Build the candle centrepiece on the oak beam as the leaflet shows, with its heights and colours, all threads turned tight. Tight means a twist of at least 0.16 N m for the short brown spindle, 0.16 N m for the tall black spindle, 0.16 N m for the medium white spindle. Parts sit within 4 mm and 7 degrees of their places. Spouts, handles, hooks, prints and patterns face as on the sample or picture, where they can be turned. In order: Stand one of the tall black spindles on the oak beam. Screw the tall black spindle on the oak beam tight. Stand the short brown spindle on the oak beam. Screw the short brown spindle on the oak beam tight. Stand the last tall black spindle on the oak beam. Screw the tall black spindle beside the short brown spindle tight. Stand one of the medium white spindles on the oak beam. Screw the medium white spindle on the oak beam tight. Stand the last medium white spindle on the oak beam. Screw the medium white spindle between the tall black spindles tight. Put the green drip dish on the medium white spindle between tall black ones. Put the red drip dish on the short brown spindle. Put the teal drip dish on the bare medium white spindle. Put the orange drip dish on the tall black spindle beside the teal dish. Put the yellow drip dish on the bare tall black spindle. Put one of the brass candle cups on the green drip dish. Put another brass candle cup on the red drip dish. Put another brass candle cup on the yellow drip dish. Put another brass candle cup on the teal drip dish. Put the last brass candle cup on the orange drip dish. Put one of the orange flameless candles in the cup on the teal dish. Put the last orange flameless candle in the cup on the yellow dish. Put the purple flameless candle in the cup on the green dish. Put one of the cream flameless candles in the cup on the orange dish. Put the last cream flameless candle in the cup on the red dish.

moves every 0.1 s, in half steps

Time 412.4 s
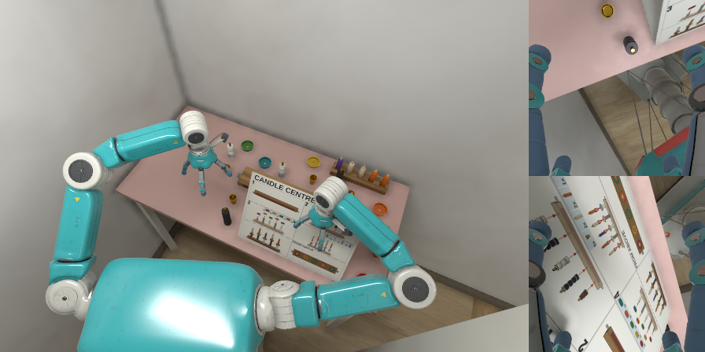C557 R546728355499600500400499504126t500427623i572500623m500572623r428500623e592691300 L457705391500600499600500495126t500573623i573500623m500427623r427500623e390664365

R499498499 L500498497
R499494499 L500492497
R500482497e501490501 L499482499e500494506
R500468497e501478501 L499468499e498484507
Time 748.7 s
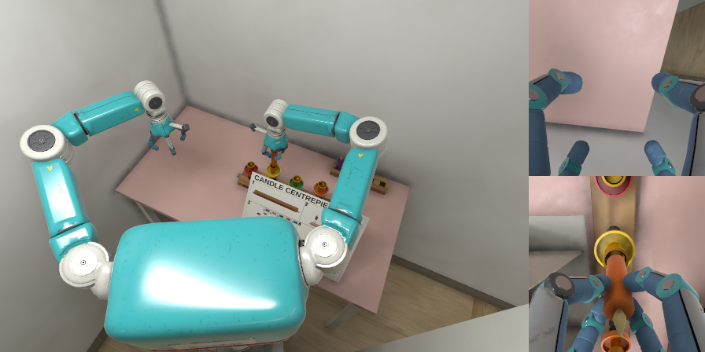C557 R512728426499600503594500534016t500484622i517500623m500513623r488500623e572657385 L420708424500600500545500411077t500545623i545500623m500455623r455500623e368651373

R501516497m501475484
R501514497m501475484
R499514498i474499484m501475484r524499484
R501516497i474499484m501475483r524499484
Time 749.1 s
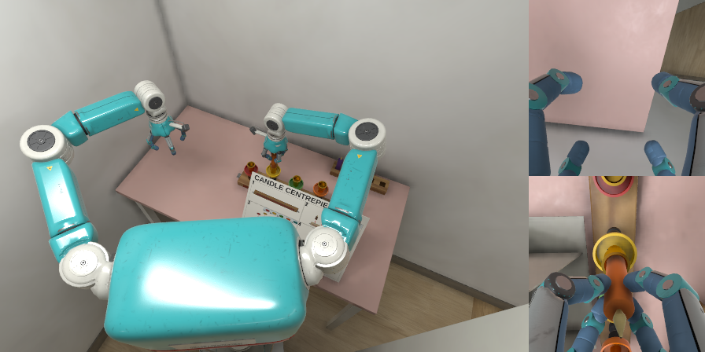C557 R512732426499600503594500534016t500484622i517500623m500513623r488500623e572659386 L420708423500600500545500411077t500545623i545500623m500455623r455500623e368651373

R501516497i474499484m501475483r524499484
R501514497i474499484m501475483r524499484
Ri474499484m501475483r524499484
R501506497i474499485m501475484r524499485
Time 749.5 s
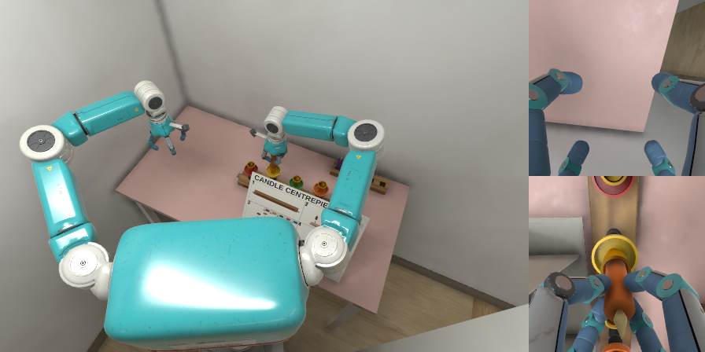C557 R512735426499600503594500534016t500484622i517500623m500513623r488500623e572661386 L420708423500600500545500411077t500545623i545500623m500455623r455500623e368651373

Ri474499485m501475484r524499485
Ri474499485m501475484r524499485
R500498500500500500500i474499485m502475484r524499485
Ri474499485m502475484r524499485
Ri474499484m502475484r524499485
Ri474499484m502475484r524499485
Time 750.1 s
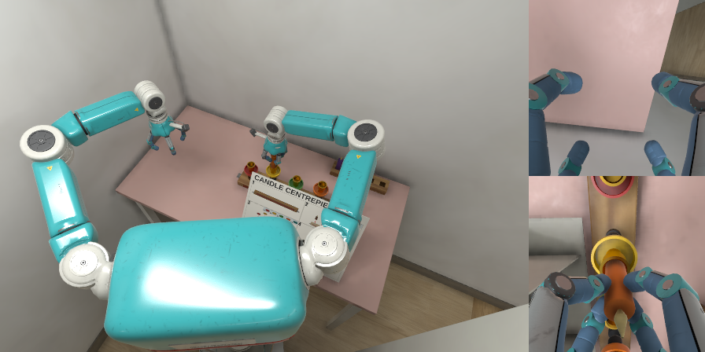C557 R512735426499600503594500534016t500484622i517500623m500513623r488500623e572661386 L420708423500600500545500411077t500545623i545500623m500455623r455500623e368651373

Ri474499484m502475483r524499484
R499498498i474499484m502475483r524499484
Ri474499484m502475484r524499485
Ri474499484m502475484r524499485
Ri474499484m502475484r524499485
Rt500512493i479499489m501481488r519499489
R501502497t500504498i493500497m501493497r507500497
R501504497t500499500i501500500m500501500r499500500
R503506497t500498500i502500500m500502500r498500500
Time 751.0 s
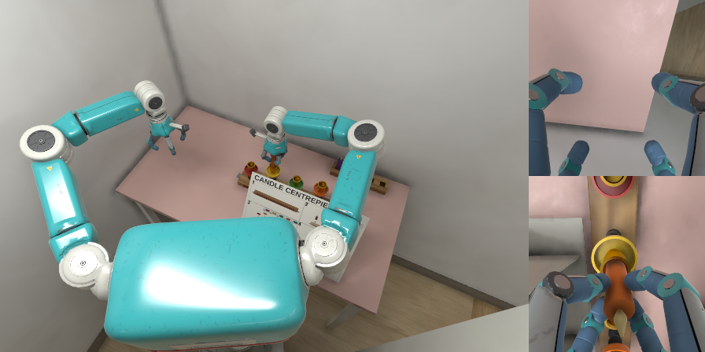C557 R512735426499600503594500534018t500483622i518500623m500515623r487500623e572661386 L420708423500600500545500411077t500545623i545500623m500455623r455500623e368651373

Rt500497500i503500500m500503500r497500500
Rt500496500i503500500m500504500r496500500
Rt500487501i512500500m500514500r485500500
R499496498t500487501m500515500r484500500
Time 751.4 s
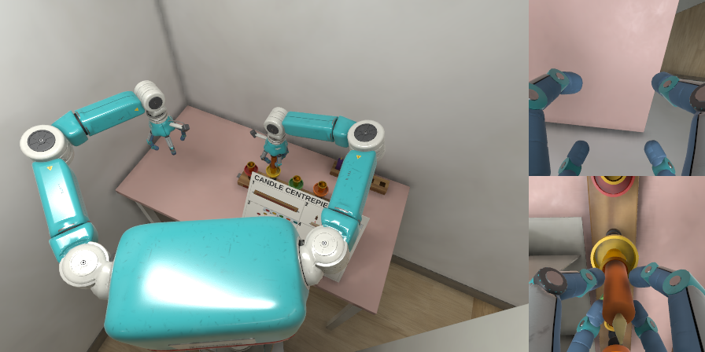C557 R513736426499600503594500534035t500474623i525500623m500523623r478500623e572661386 L420708423500600500545500411077t500545623i545500623m500455623r455500623e368651373

Rt500491500
Rt500497500
hold
hold
R499492498
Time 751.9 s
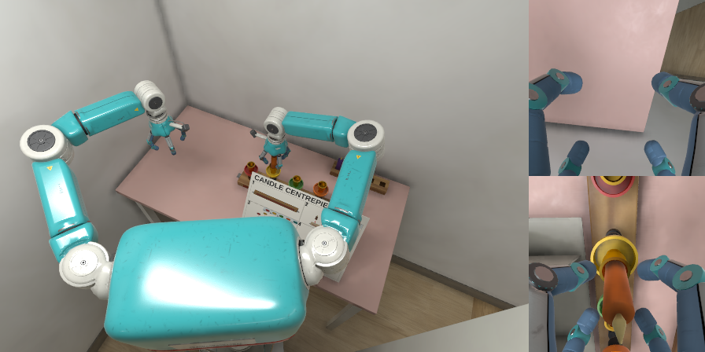C557 R512736426499600503594500534050t500469623i531500623m500532623r469500623e572661386 L420708423500600500545500411077t500545623i545500623m500455623r455500623e368651373

R499468498
R501442497
R506416499
R515408509
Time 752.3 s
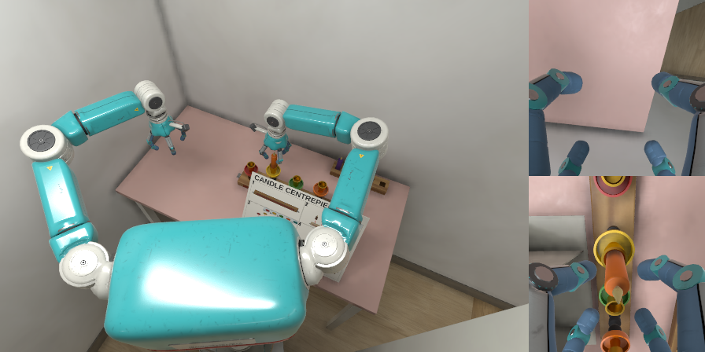C557 R513728426499600503594500534050t500469623i532500623m500532623r468500623e573656384 L420708424500600500545500411077t500545623i545500623m500455623r455500623e368651373

R539440531
R566486552
R578522560497500499500e513518499
R579538557
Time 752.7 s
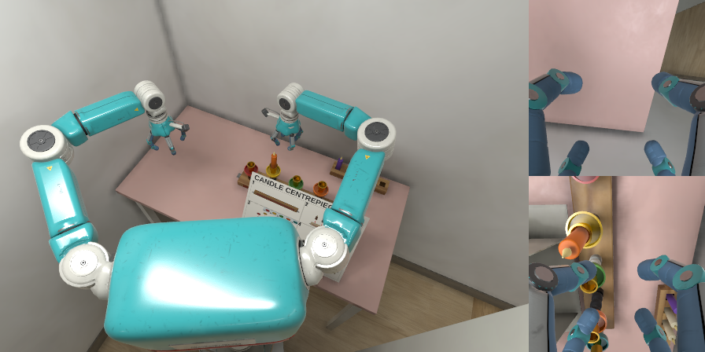C557 R525720436500600502594500533050t500469623i532500623m500532623r468500623e576656383 L420708424500600500545500411077t500545623i545500623m500455623r455500623e368651373

R575548548
R581552541500500500500
R586552533
R587552526
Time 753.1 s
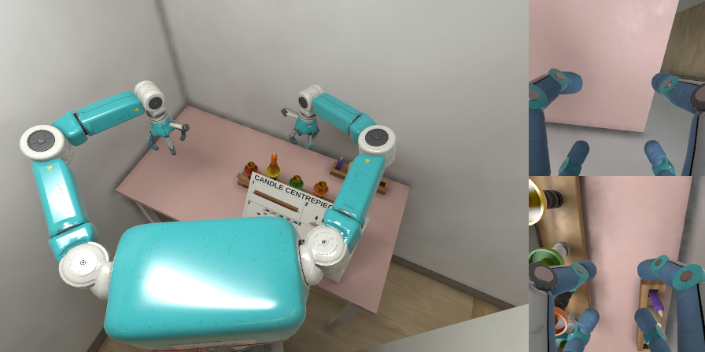C557 R543731445500600501594500533050t500469623i532500623m500532623r468500623e579664383 L420708423500600500545500411077t500545623i545500623m500455623r455500623e368651373

R587552519
R588552512500500500500e518530492
R593552508e517526493
R591550504
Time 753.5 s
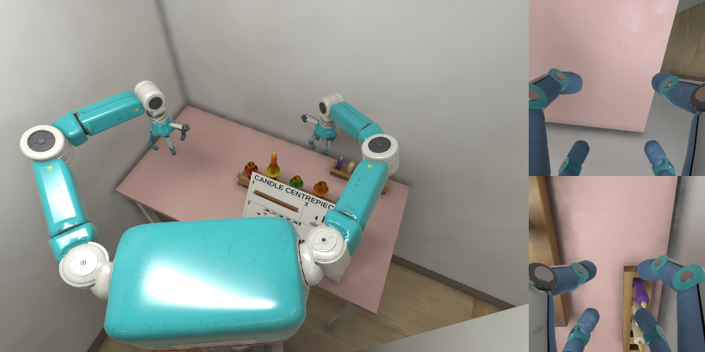C557 R563743449500600501594500534050t500469623i532500623m500532623r468500623e583671381 L420708423500600500545500411077t500545623i545500623m500455623r455500623e368651373

R590550501500500500500
R589550499
R577542497499500498500
R559532496
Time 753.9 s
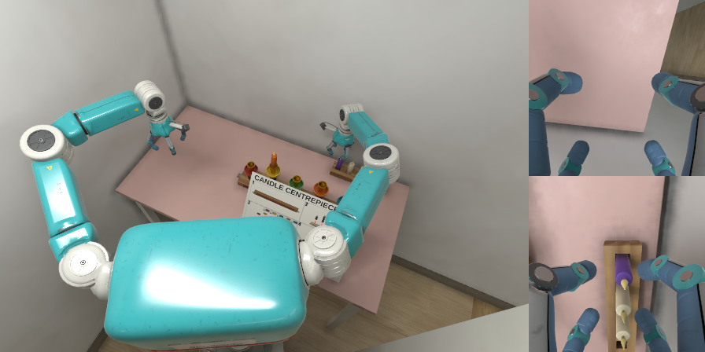C557 R581754449500600500594500534050t500469623i532500623m500532623r468500623e586678379 L420708423500600500545500411077t500545623i545500623m500455623r455500623e368651373

R532516497
R510502498
hold
hold
R499520498t500505500i494500500m500495500r505500500
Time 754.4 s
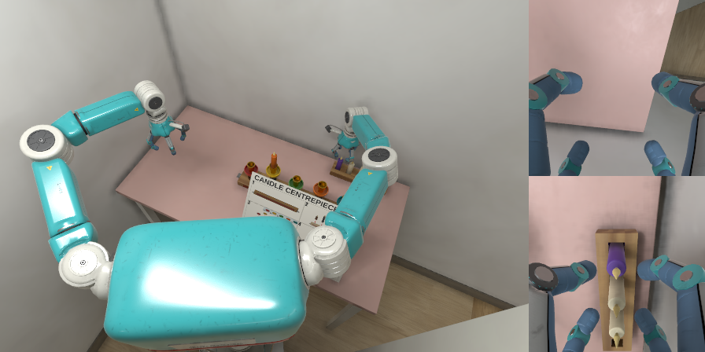C557 R586757449501600500594499534050t500469623i532500623m500532623r468500623e586681379 L420708423500600500545500411077t500545623i545500623m500455623r455500623e368651373

R497544499
R497556499t500505500m500495500r505500500
R500556500t500505500i494500500m500495500r505500500
R500546500501502502500t500505500i494500500m500495500r505500500
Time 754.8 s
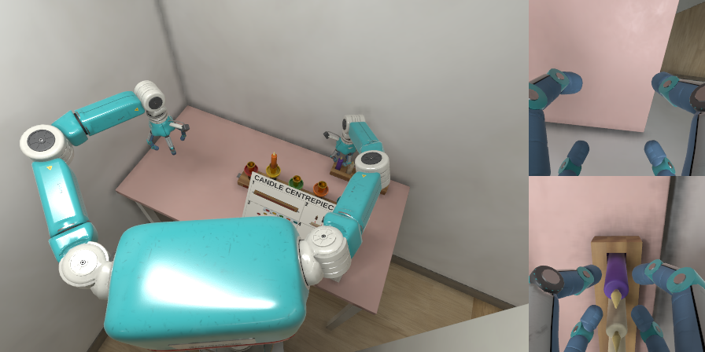C557 R585768449501600500594500534039t500475623i526500623m500527623r474500623e582688381 L420708424500600500545500411077t500545623i545500623m500455623r455500623e368651373

R499532498t500505500i494500500m500495500r505500500
R499514498t500505500i494500500m500495500r505500500
Rt500505500i494500500m500495500r505500500
Rt500505500i494500500m500495500r505500500
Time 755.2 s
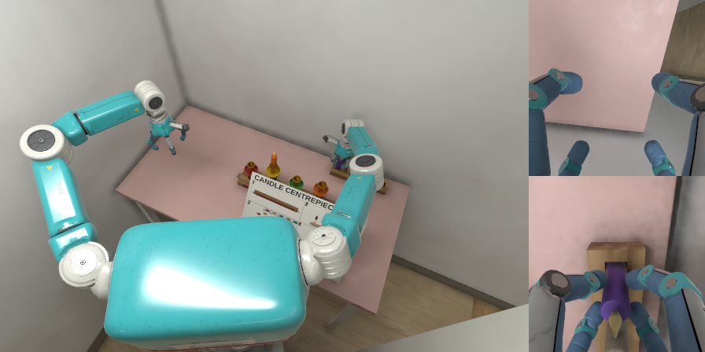C557 R585773449500600500594500533027t500481623i519500624m500521623r479500623e580692381 L420708423500600500545500411077t500545623i545500623m500455623r455500623e368651373

Rt500505500i494500500m500494500r505500500
Rt500505500i494500500m500494500r505500500
Rt500505500m500494500r506500500
Rt500504498i493500496m500494497r507500497
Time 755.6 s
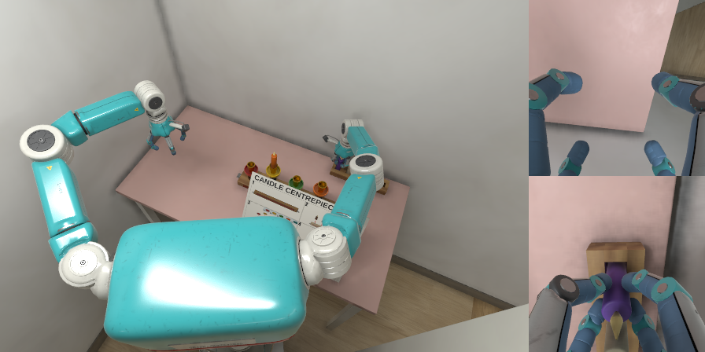C557 R585773449500600500594500533019t500485624i515500625m500517625r483500624e580692381 L420708423500600500545500411077t500545623i545500623m500455623r455500623e368651373

Rt500511494i483500490m500484491r516500491
Rt500517489i474500483m500475484r524500484
Rt500518489i474500482m500475483r526500483
R499492498m500475484r525500484
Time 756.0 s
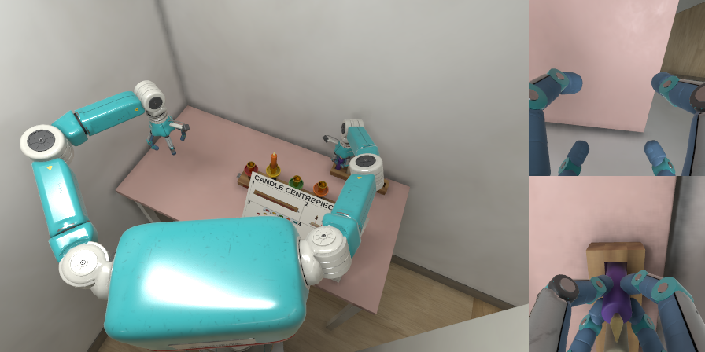C557 R585773449500600500594500533016t500486623i513500623m500515623r484500623e580692381 L420708424500600500545500411077t500545623i545500623m500455623r455500623e368651373

R501470497t500516490
R498444496e525452492
R480426485e539436485
R458420468
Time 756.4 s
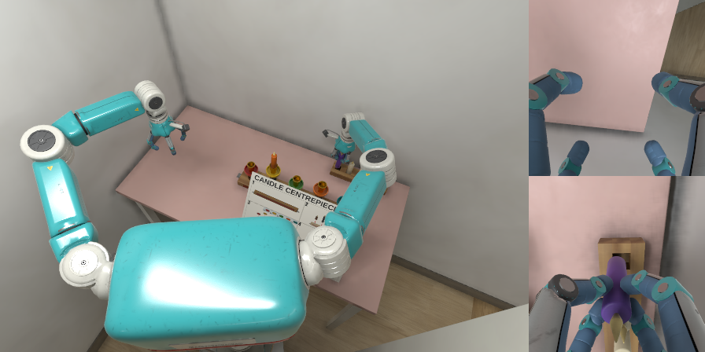C557 R583763448500600500594500533016t500486623i513500623m500515623r484500623e585683380 L420708424500600500545500411077t500545623i545500623m500455623r455500623e368651373

R444426456
R435434450499498498500
R427440446
R425442447498500501500
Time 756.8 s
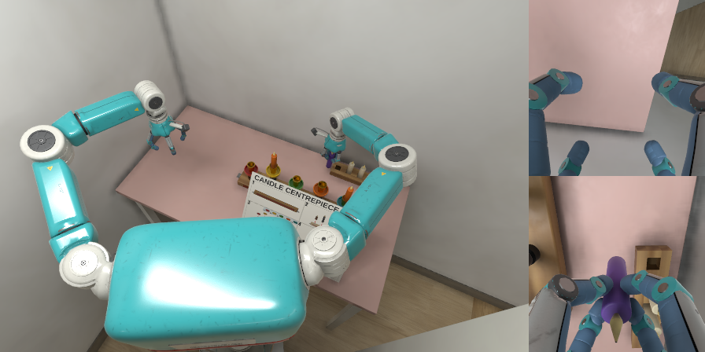C557 R568747437501600501594499533016t500486623i513500623m500515623r484500623e593670373 L420708424500600500545500411077t500545623i545500623m500455623r455500623e368651373

R425444447e509456485
R425444447
R425444447
R425444447
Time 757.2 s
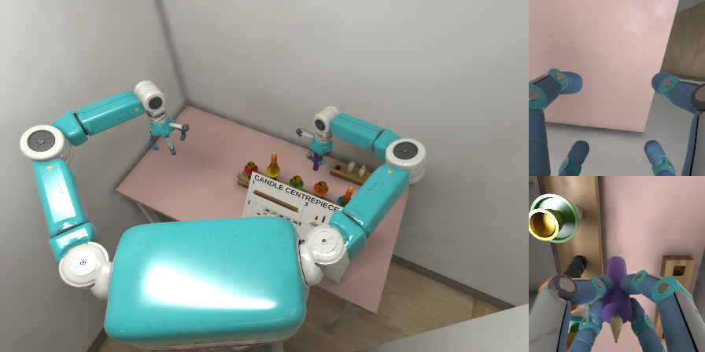C557 R551736426500600500594500533016t500486623i513500623m500515623r484500623e595662371 L420708423500600500545500411077t500545623i545500623m500455623r455500623e368651373

R425442447
R428444448
R440452456
R453464466
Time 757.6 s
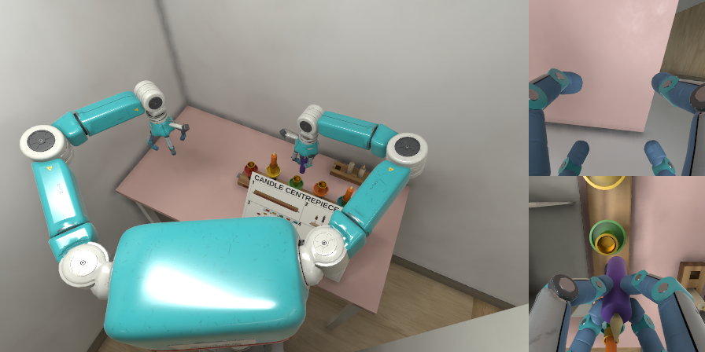C557 R538726417500600500594500533016t500486623i513500623m500515623r484500623e593656371 L420708423500600500545500411077t500545623i545500623m500455623r455500623e368651373

R474480481
R491492493
hold
hold
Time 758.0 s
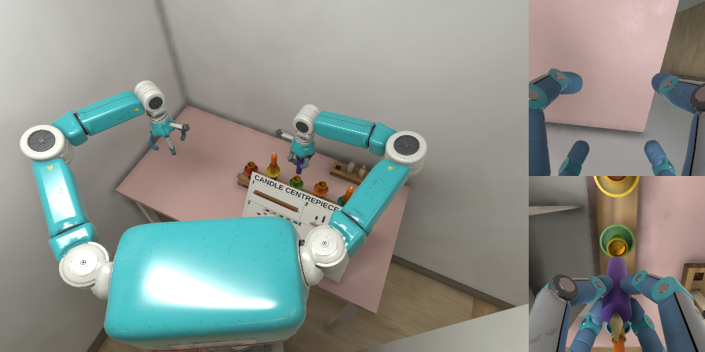C557 R535724415500600500594500533016t500486623i513500623m500515623r484500623e592655371 L420708423500600500545500411077t500545623i545500623m500455623r455500623e368651373

R500518500
R498540501
R498548501e490516513
R498542501
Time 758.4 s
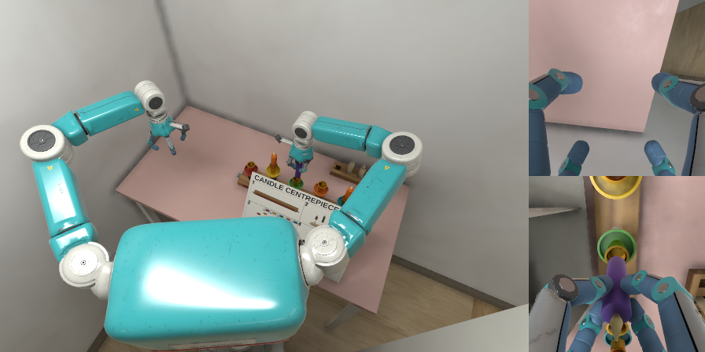C557 R534732415500600500594500533016t500486623i513500623m500515623r484500623e591658373 L420708424500600500545500411077t500545623i545500623m500455623r455500623e368651373

R499530498
R501522497i475500484
R501516497
R501514497
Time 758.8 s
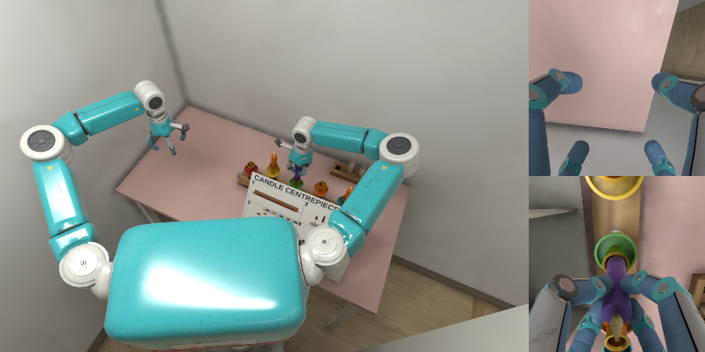C557 R534737415499600500594501533016t500486623i513500623m500515623r484500623e590660374 L420708423500600500545500411077t500545623i545500623m500455623r455500623e368651373

R499514498
R499516498
R499516498
R501514497
